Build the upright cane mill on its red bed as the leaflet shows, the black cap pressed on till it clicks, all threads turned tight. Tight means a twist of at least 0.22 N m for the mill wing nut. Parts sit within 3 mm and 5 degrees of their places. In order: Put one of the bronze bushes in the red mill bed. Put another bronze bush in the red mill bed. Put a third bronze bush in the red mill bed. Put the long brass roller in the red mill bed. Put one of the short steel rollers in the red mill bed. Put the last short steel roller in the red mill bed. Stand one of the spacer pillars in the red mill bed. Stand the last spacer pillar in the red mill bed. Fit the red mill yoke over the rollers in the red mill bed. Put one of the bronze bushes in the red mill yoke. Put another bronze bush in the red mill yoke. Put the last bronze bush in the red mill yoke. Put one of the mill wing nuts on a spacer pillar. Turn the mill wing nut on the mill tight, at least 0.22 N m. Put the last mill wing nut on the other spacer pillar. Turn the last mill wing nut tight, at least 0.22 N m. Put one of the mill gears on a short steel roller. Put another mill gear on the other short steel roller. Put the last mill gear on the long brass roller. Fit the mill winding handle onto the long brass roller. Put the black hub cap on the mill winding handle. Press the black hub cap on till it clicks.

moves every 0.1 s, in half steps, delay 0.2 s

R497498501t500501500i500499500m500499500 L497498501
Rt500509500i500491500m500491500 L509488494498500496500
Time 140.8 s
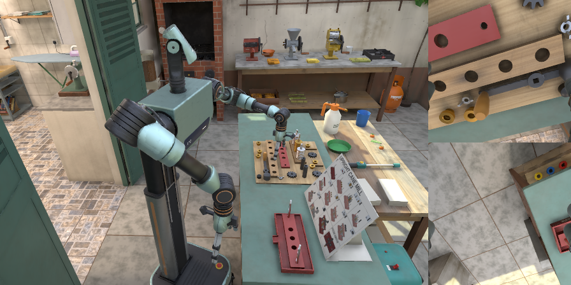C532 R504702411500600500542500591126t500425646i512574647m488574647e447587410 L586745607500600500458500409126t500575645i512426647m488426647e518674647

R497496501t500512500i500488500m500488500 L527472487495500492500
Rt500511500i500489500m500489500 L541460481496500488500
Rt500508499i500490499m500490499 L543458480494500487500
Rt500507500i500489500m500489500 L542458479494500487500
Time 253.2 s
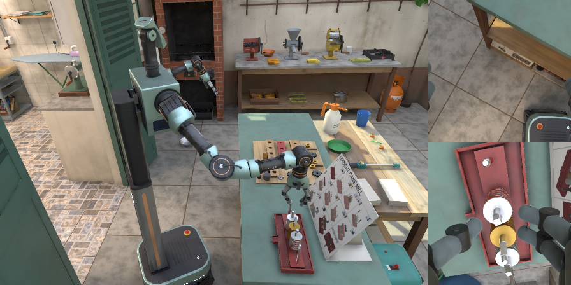C532 R584729490501600499599499487034t500474645i512526646m488525646e505680486 L488700742540590518540500409126t500575645i512426647m488426647e392670708

R503498511t500493503i500504502m500504502
Ri500503501
Rm500504501
hold
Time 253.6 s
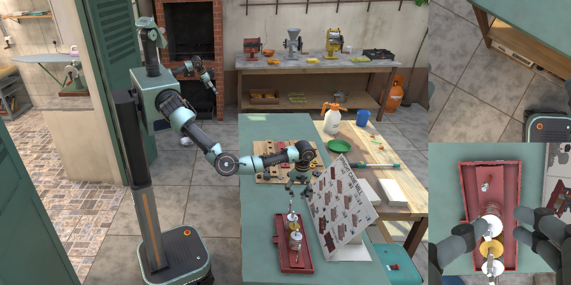C532 R586728495500600500600500496026t500479645i512522646m488521646e507680489 L488700742540590517540500409126t500575645i512426647m488426647e391669708

R498498499t500499500
B501500501
B507503510
B518509526
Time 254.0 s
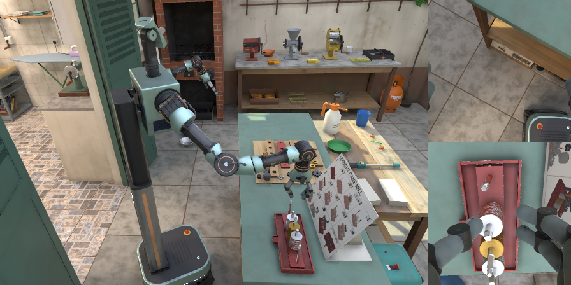C532 R586728495500600500600500496032t500475646i512524646m488524647e507680489 L488700742540590517540500409126t500575645i512426647m488426647e391670708

B531516544
B540522557
B545525565
B546525566
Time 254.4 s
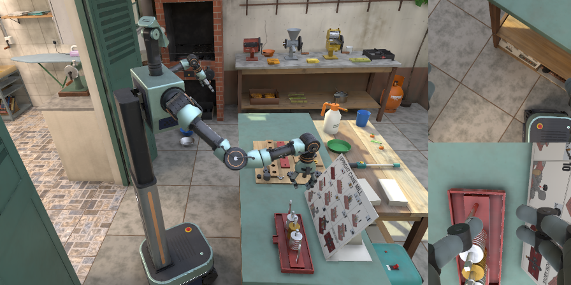C532 R601728523500600501600500507033t500475646i512524646m488524647e524680510 L476699757538590522550500414126t500575645i512426647m488426647e385670714

B542522560
B533518550
B522512534
B509505516
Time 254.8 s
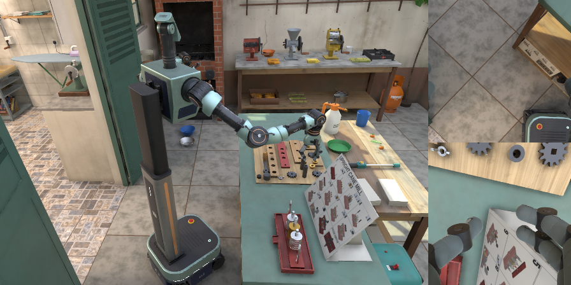C532 R620728576499600500597501524033t500475646i512524646m488524647e545680546 L456701785534590528565499424126t500575645i512426647m488426647e372669724

hold
hold
hold
hold
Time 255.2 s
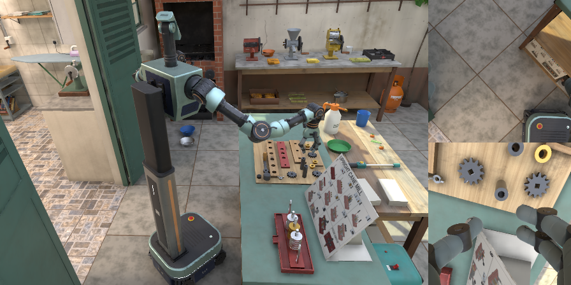C532 R621728581500600500596500527033t500475646i512524646m488524647e548680551 L451699786533590529567500425126t500575645i512426647m488426647e369669724

hold
hold
hold
hold
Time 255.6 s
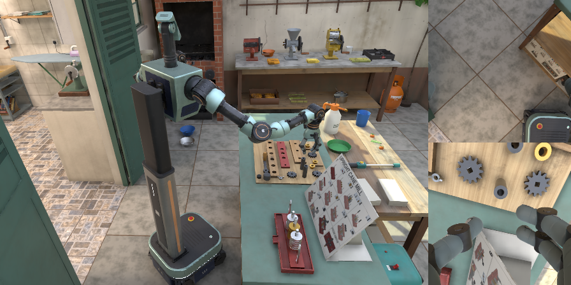C532 R621728582500600500596500527033t500475646i512524646m488524647e548680552 L452700787533590529567499425126t500575645i512426647m488426647e370670724

hold
hold
R498516503
R496536510
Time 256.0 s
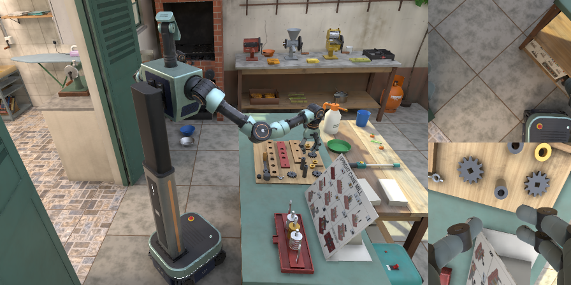C532 R621728581500600500596500527033t500475646i512524646m488524647e548680552 L451700786533590529567500425126t500575645i512426647m488426647e370669724

R495556508500498500500
R496566502
R497566498
R497552498
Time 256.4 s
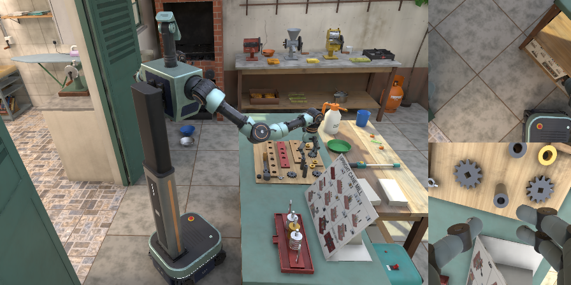C532 R621739583499600500596501527033t500475646i512524646m488524647e546684555 L451700786533590529567500425126t500575645i512426647m488426647e370670724

R497530498
hold
hold
hold
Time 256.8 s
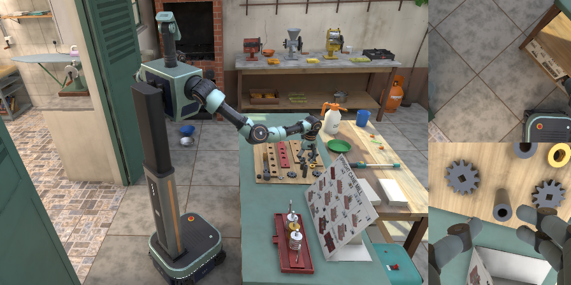C532 R620746583500600500596500528033t500475646i512524646m488524647e545685556 L451700786533590529567500425126t500575645i512426647m488426647e370669724

hold
R498524499
R500548500500498500500
R500552500
R500538500
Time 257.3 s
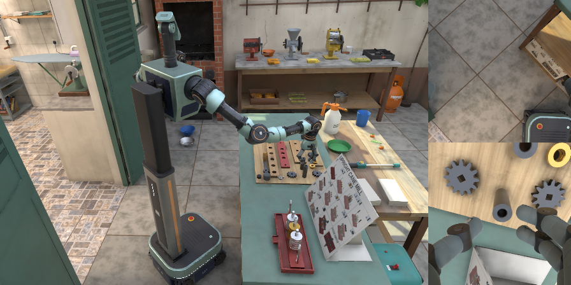C532 R620748583500600500596500527033t500475646i512524646m488524647e545686557 L451700786533590529567500425126t500575645i512426647m488426647e370670724

R498520499
hold
hold
Rt500505500i500496500m500496500
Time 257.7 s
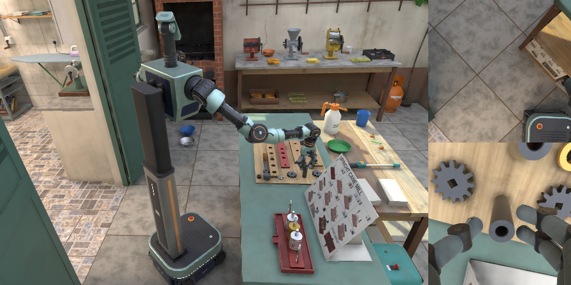C532 R621757583499600500596500528033t500475646i512524646m488524647e545687561 L451700786533590529567500425126t500575645i512426647m488426647e370669724

Rt500513500i500488500m500488500
Rm500488500
Rt500505500i500492500m500492500
Rt500509496i500495498m500494497
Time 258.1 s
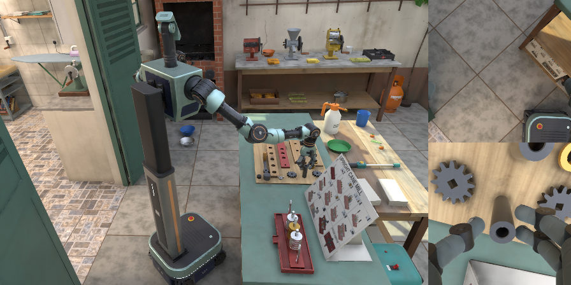C532 R621757583500600500596500528020t500482646i512518647m488519647e545687561 L451700786533590529567500425126t500575645i512426647m488426647e370670724

Rt500521488i500486493m500485492
Rt500530482i500480490m500478489
Rt500529482i500479489m500476488
Rt500528483m500475488
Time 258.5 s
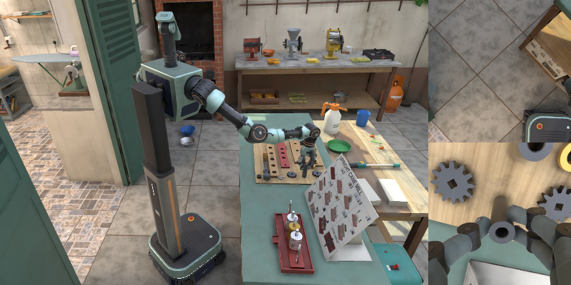C532 R621757583500600500596500528013t500485645i512514646m488517646e545687561 L451700786533590529567500425126t500575645i512426647m488426647e370670724

Ri500479489m500474487
R497496498i500479490
R497492498
R497466498501498498500
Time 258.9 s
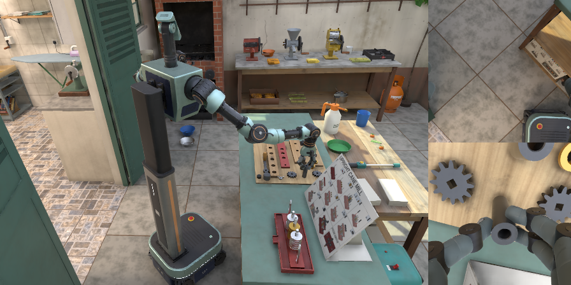C532 R621757583500600500596500528012t500487644i512514645m488517646e545687561 L452700786533590529567500425126t500575645i512426647m488426647e370669724

R498438496501494498500
R499408494501486498500
R498390492500480500500
R498380485501478498500
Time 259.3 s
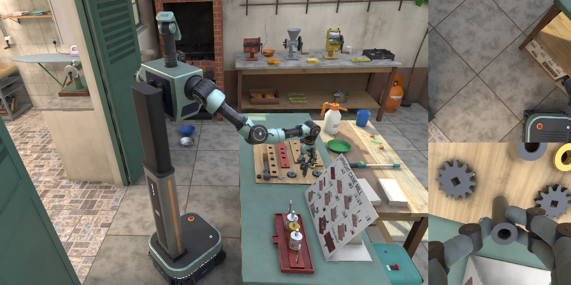C532 R621749583501600501595499531011t500487644i512514645m488517646e545686555 L452700786533590529567500425126t500575645i512426647m488426647e370669724

R498384477501480498500
R497394463501480498500
R499404450500480500500
R498432440500482500500
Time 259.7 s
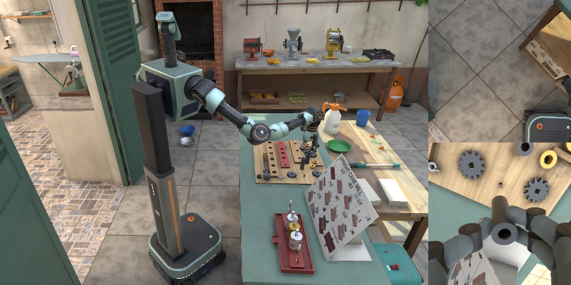C532 R621726579502600501589498545011t500487644i512514645m488517646e547678546 L451700786533590529567500425126t500575645i512426647m488426647e370669724

R497464444502488501500
R497484463502492501500
hold
hold
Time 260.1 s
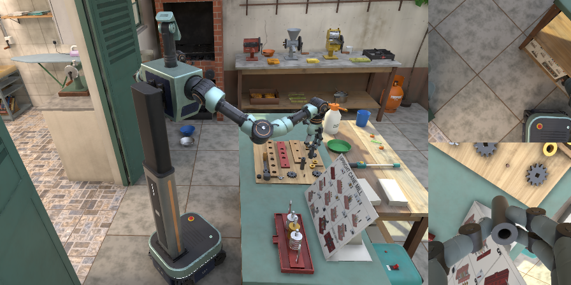C532 R621714568502600502584498555011t500487644i512514645m488517646e547670536 L451700786533590529567500425126t500575645i512426647m488426647e370670724

hold
hold
hold
hold
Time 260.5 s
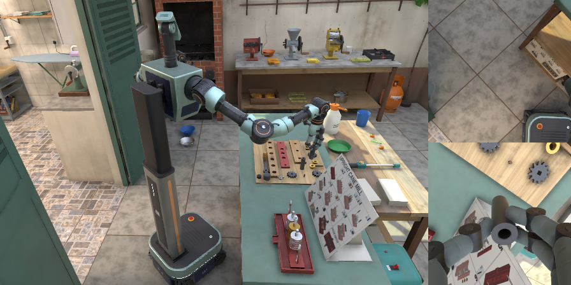C532 R621714568502600502583498556011t500487644i512514645m488517646e547670536 L452700786533590529567500425126t500575645i512426647m488426647e370670724

R495496497
hold
hold
hold
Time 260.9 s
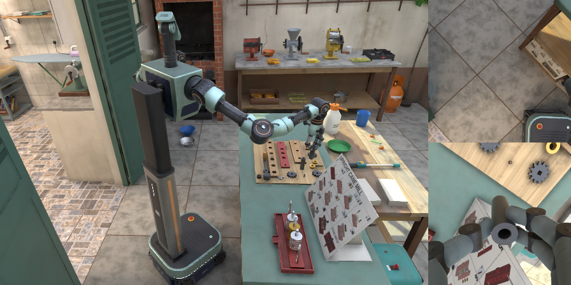C532 R621714568502600502583498556011t500487644i512514645m488517646e547670536 L451700786533590529567500425126t500575645i512426647m488426647e370670724

B499498497
B494491486
B487482470
Rt500527485m500473487 B480472455
B474465443
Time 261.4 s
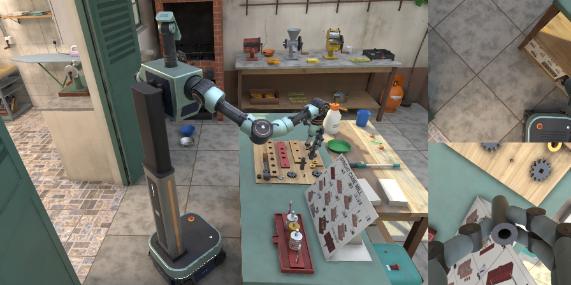C532 R620713562502600501584498554011t500487644i512514645m488517646e545670527 L456701785534590528565499424126t500575645i512426647m488426647e375669723

B469459433
B467457428
B466456426
B467458429
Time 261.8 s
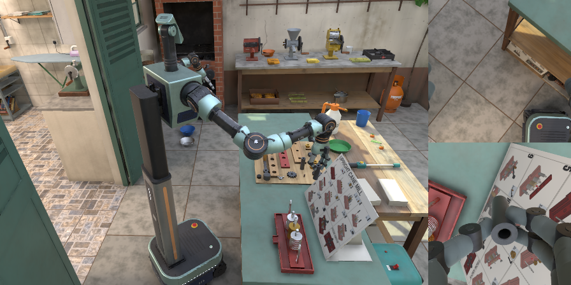C532 R611714510502600502592498538011t500487644i512514645m488517646e529669487 L488700757538590522551500414126t500575645i512426647m488426647e399669711

B469461433
B474466442
R497494505498500499500 B480473454
B487482470
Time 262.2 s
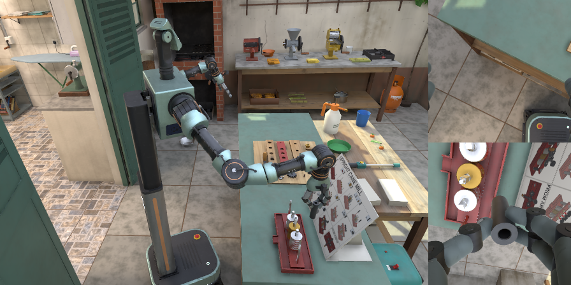C532 R592714459502600502598498521011t500487644i512514645m488517646e512670457 L515700725541590515534500406126t500575645i512426647m488426647e416669698

B494491485
hold
hold
hold
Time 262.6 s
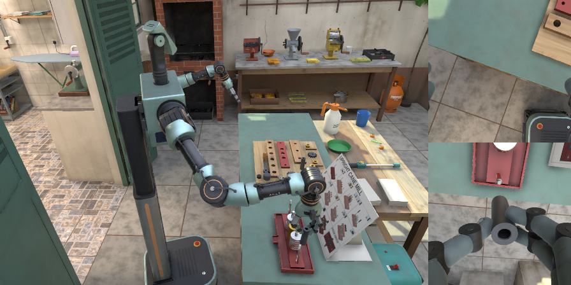C532 R577714433503600501599497511011t500487644i512514645m488517646e498670440 L527699705542590511525500403126t500575645i512426647m488426647e427670688

hold
Rm500473486
hold
hold
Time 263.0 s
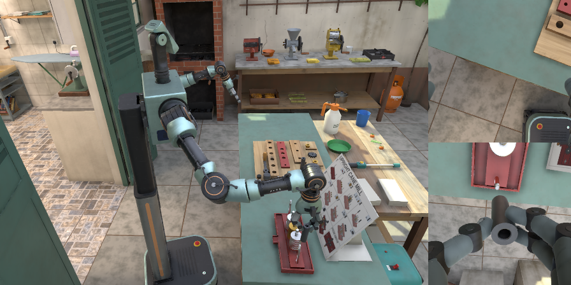C532 R578713435502600500599497511011t500487644i512514645m488517646e498670440 L528700707543590510525499403126t500575645i512426647m488426647e427669689

hold
R498496506
hold
R495498504
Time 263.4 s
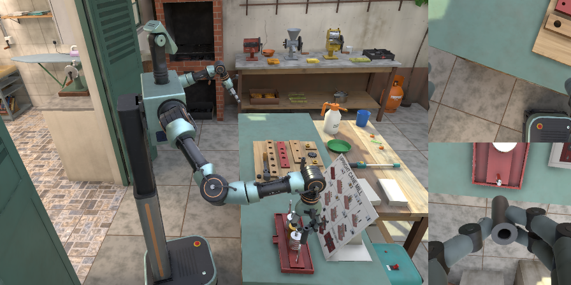C532 R577714434503600501599497511011t500486644i512514645m488517646e498670440 L528700706542590511525500403126t500575645i512426647m488426647e427670689

R492506516499500497500
R491516525
R491532522498500496500
R495536516
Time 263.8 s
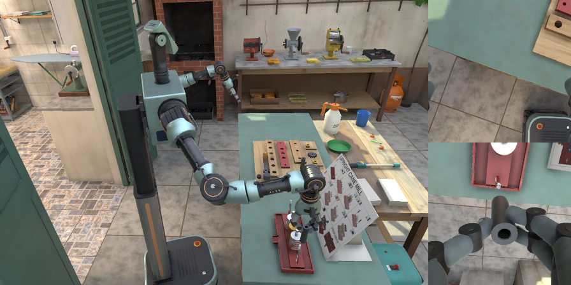C532 R577714436503600500599497511011t500486644i512514645m488517646e497670440 L528700706543590511525500403126t500575645i512426647m488426647e427670689

R496532510
R496520502
R497508498
hold
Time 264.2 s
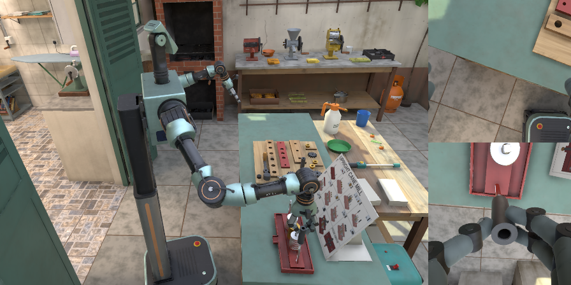C532 R577722440505600499599495511011t500486644i512514645m488517646e495673440 L527700706542590511525500403126t500575645i512426647m488426647e427670689

hold
hold
hold
hold
Rt500526485m500472485
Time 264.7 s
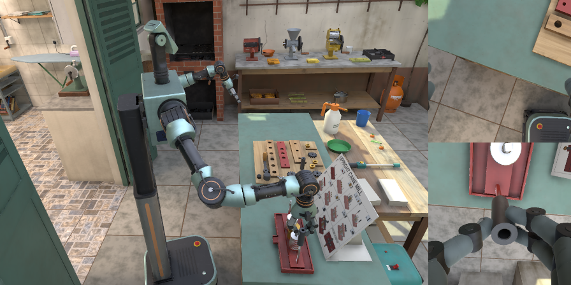C532 R577723439505600499599495511011t500486644i512514645m488517646e494674440 L528700706542590511525500403126t500575645i512426647m488426647e427670689

R497496501
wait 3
R498500499
R498504499
R498508499
R496508500
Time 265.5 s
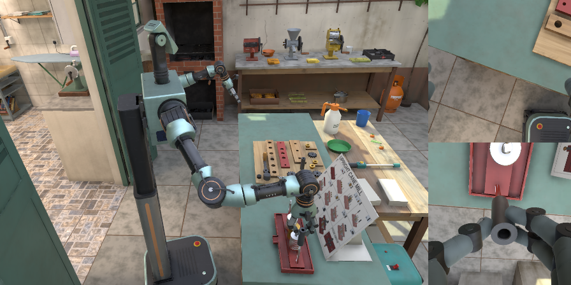C532 R577723439505600499599495511012t500486644i512513645m488516646e495674441 L528700706543590511525500403126t500575645i512426647m488426647e427670689

R496506500
R496504500
R497506501
R497508501
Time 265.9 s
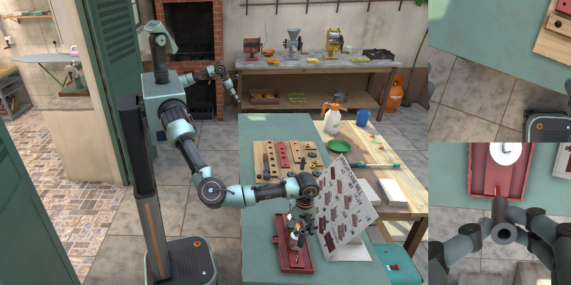C532 R577725439505600499599495511012t500486644i512513645m488516646e494675441 L528700706543590511525500403126t500575645i512426647m488426647e427670689

R498506499
R497504498
R497500501
hold
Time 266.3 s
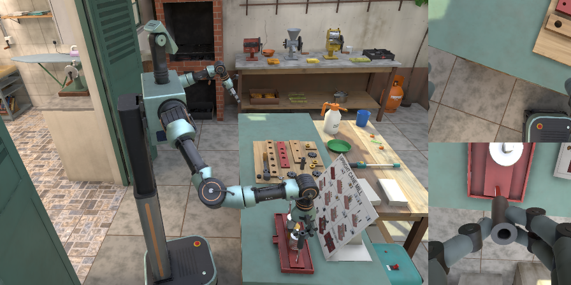C532 R577727439505600499599495511012t500486644i512513645m488516646e494676442 L528700706542590511525500403126t500575645i512426647m488426647e427670689

hold
hold
R496518500
R496540500
R496556500
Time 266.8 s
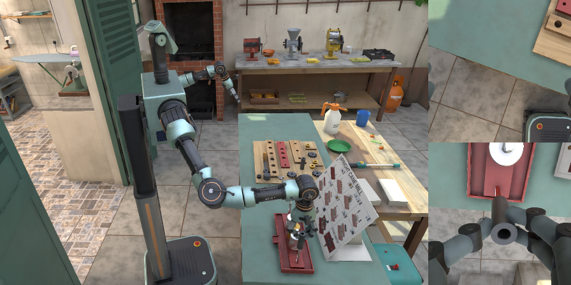C532 R577728439505600499599495511012t500486644i512513645m488516646e494676442 L528700706543590511525500403126t500575645i512426647m488426647e427670689

R498558499
R497562501
R497558501
R497548501
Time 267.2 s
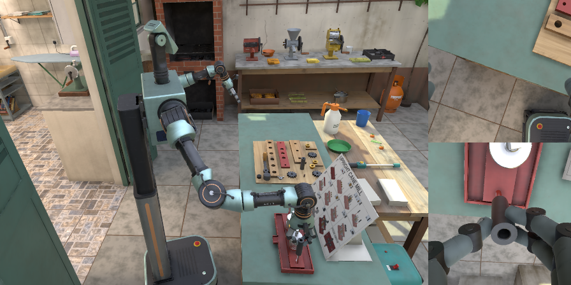C532 R577739439505600500599496511012t500486644i512513645m488516646e494681445 L528700706542590511525500403126t500575645i512426647m488426647e427670689

R497532501
R497524501
R497516501
R497506501
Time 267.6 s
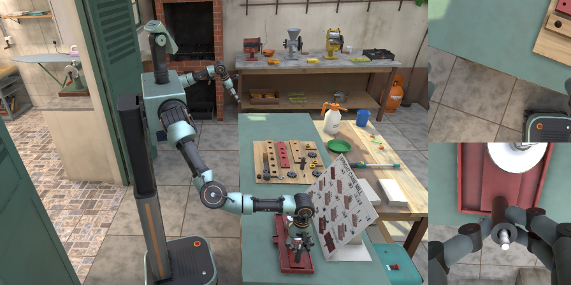C532 R577750439505600499599495511012t500486644i512513645m488516646e495685450 L528700706543590511525500403126t500575645i512426647m488426647e427670689

hold
hold
R497498501t500520491i500484493m500478490
Rt500507497i500494498m500492497
Rt500499500i500501500m500501500
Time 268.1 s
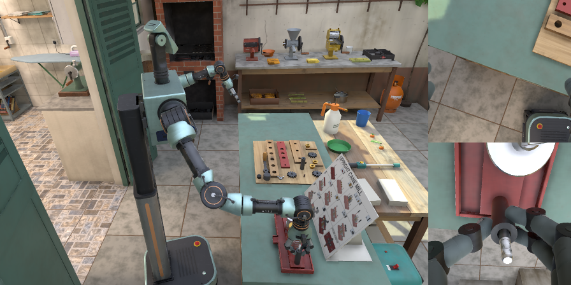C532 R577752439505600499599495511012t500486644i512513645m488516646e495686450 L527700706543590511525500403126t500575645i512426647m488426647e427670689

Rt500498500i500502500m500502500
Rt500498500i500503500m500503500
Rt500497500i500503500m500503500
R497500498i500503500
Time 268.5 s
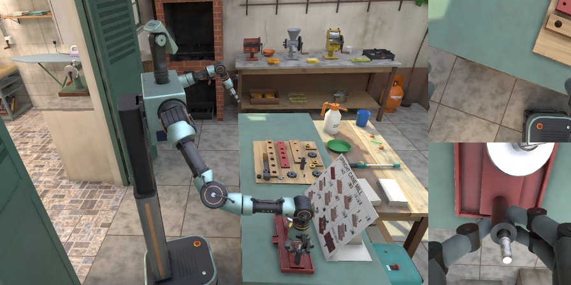C532 R577752439505600499599495511017t500484645i512516646m488519646e495686450 L527700706543590511525500403126t500575645i512426647m488426647e427670689

hold
hold
Rm500499500
R498492499
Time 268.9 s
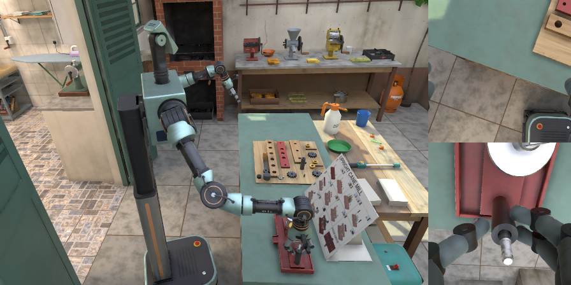C532 R577752439505600499599495511021t500481645i512518646m488521646e495686450 L528700706543590511525500403126t500575645i512426647m488426647e427670689

R498470499
R497442501t500497500i500503500m500502500
R499416502499496502500t500495500i500504500m500503500
R505404508501488503500t500495501i500505501
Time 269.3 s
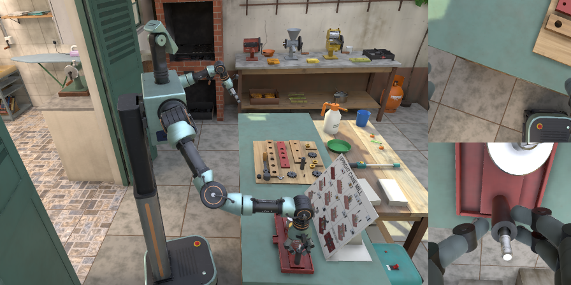C532 R577748439505600499599495511022t500481645i512519646m488520646e494684448 L528700706542590511525500403126t500575645i512426647m488426647e427670689

R525412525500478504500t500496501m500502500
R542436543501470506500
R548464551501470506500m500501500
R537486542500478504500
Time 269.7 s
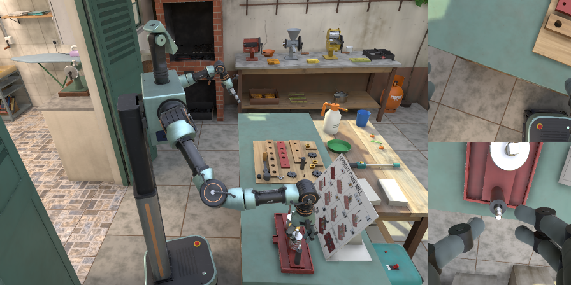C532 R580731442503600499597497522031t500476645i512523646m488523646e501680450 L527700706543590511525500403126t500575645i512426647m488426647e427670689

R520496524
R503496507499496502500
hold
hold
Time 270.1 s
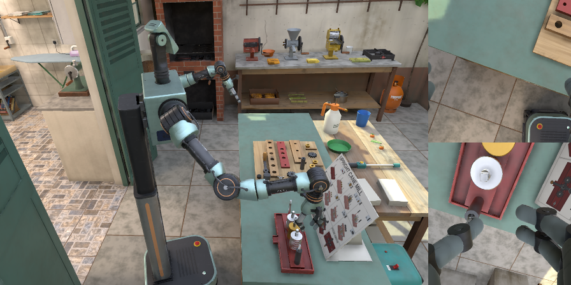C532 R587728450500600500594500535032t500475646i512524647m488524646e508681457 L528700707542590511525500403126t500575645i512426647m488426647e427669689

hold
hold
R501500503
R500500500
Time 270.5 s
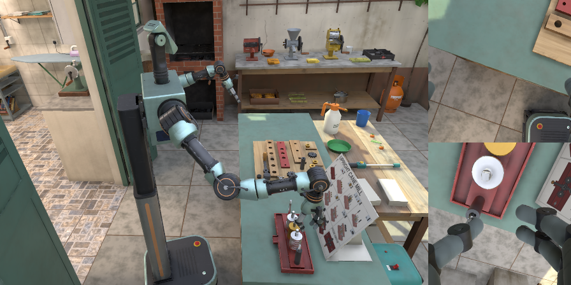C532 R586728449500600499594501535032t500475646i512524647m488524646e508681457 L527700706543590511525500403126t500575645i512426647m488426647e427670689

R498500499
hold
hold
hold
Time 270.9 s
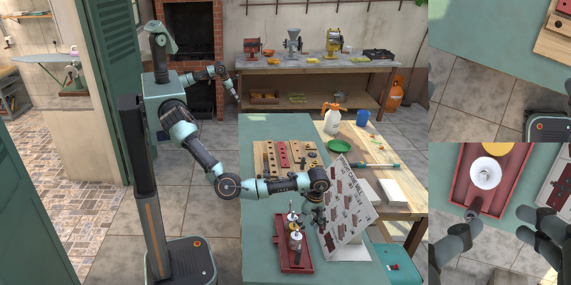C532 R587728450500600499594501535032t500475646i512524647m488524646e508681458 L528700706543590511525500403126t500575645i512426647m488426647e427669689

B501502503
B505508513
B511517528
B517527542
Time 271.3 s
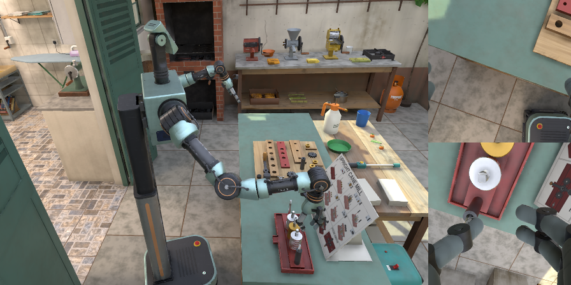C532 R589729452500600500593500536032t500475646i512524647m488524646e510681460 L526699708542590512526500404126t500575645i512426647m488426647e425670690

B522535555
B526542566
B528545571
B530549577
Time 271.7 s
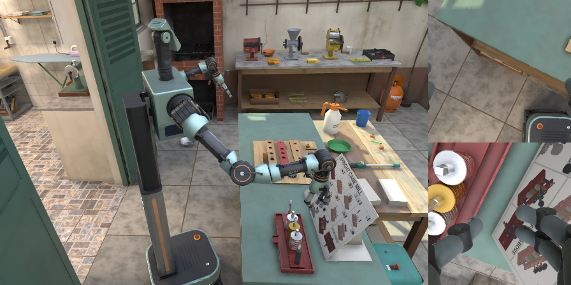C532 R607729493500600500587501550032t500475646i512524647m488524646e528681489 L507700737540590517540500409126t500575645i512426647m488426647e410670703

B529548576
B527546573
B525543568
B522537558
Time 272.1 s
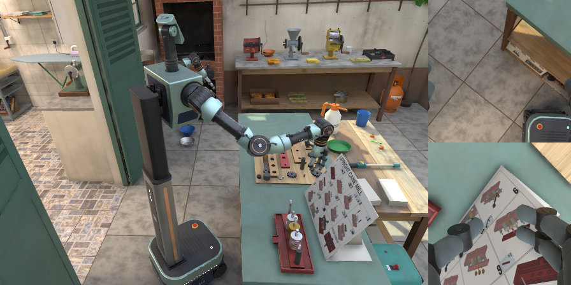C532 R621728557500600499574501568032t500475646i512524647m488524646e545681535 L470700773535590526559500420126t500575645i512426647m488426647e383669719

B518529547
B513520533
B507511518
hold
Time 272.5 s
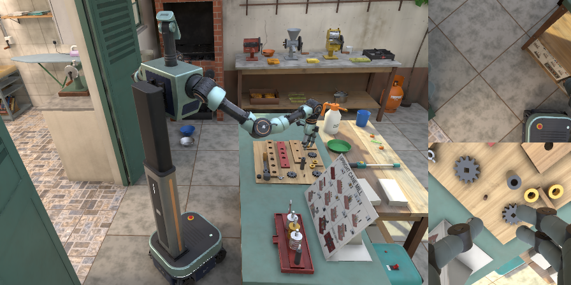C532 R622728597500600499564501577032t500475646i512524647m488524646e550681561 L444701791532590530570499428126t500575645i512426647m488426647e367669725

hold
hold
hold
hold
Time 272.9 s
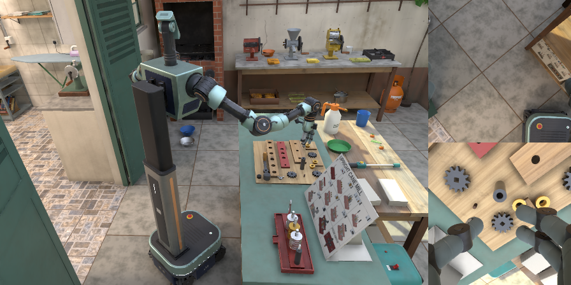C532 R623728601500600499563501578032t500475646i512524647m488524646e551681568 L441700792531590531571500429126t500575645i512426647m488426647e362669726

hold
hold
hold
hold
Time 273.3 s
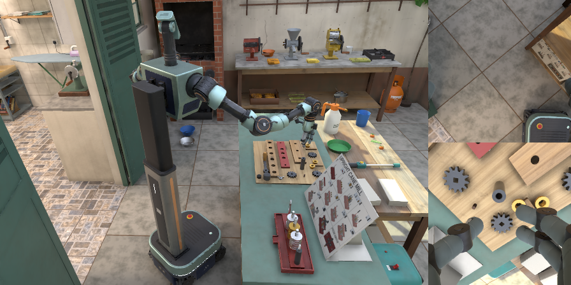C532 R623728602500600499563501578032t500475646i512524647m488524646e551681569 L441700793531590531571499429126t500575645i512426647m488426647e363670726

hold
R498516496
R495536497
R495556497
